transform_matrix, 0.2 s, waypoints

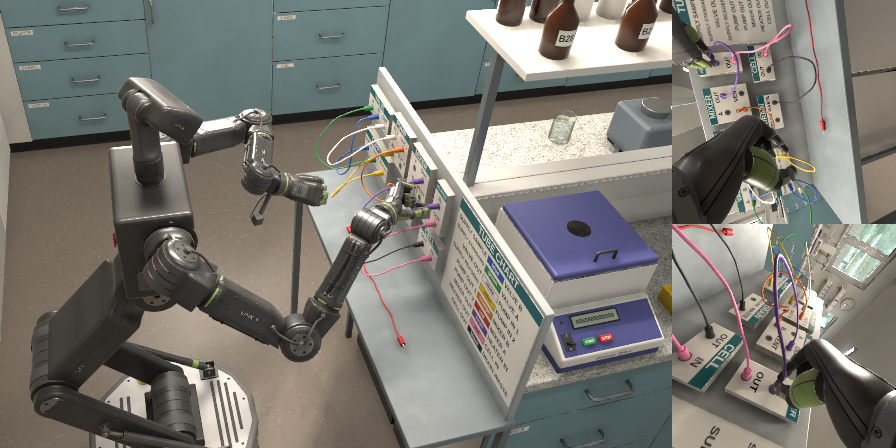R 649 -117 273, 97 2 -25, -2 100 0, 0, tips 16 41 123, 17 57 125, 6 44 65, -10 41 57, -21 41 52. L 446 122 149, 47 65 -59, -81 59 1, 11, tips 15 -28 124, 15 -65 126, 6 -43 74, -10 -40 66, -21 -39 59. Base. Camera 2 -1329 1373, 25 71 -66, 96 -27 7
right matrix: -0.251 -0.019 0.968 0.649 -0.007 1.000 0.018 -0.117 -0.968 -0.002 -0.251 0.273; gripper: 0.000; thumb: 0.016 0.041 0.123; index: 0.017 0.057 0.125; middle: 0.006 0.044 0.065; ring: -0.010 0.041 0.057; little: -0.021 0.041 0.052
left matrix: -0.355 -0.806 0.474 0.446 -0.475 0.592 0.651 0.122 -0.805 0.006 -0.593 0.149; gripper: 0.011; thumb: 0.015 -0.028 0.124; index: 0.015 -0.065 0.126; middle: 0.006 -0.043 0.074; ring: -0.010 -0.040 0.066; little: -0.021 -0.039 0.059
base: 0.000 0.000 0.000

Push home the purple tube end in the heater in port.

right matrix: -0.253 -0.014 0.967 0.658 -0.007 1.000 0.012 -0.121 -0.968 -0.004 -0.253 0.270; thumb: 0.016 0.048 0.121; index: 0.018 0.048 0.122; middle: 0.006 0.045 0.063; ring: -0.011 0.042 0.057
left matrix: -0.356 -0.806 0.473 0.447 -0.475 0.592 0.651 0.121 -0.804 0.007 -0.594 0.148; index: 0.015 -0.066 0.125
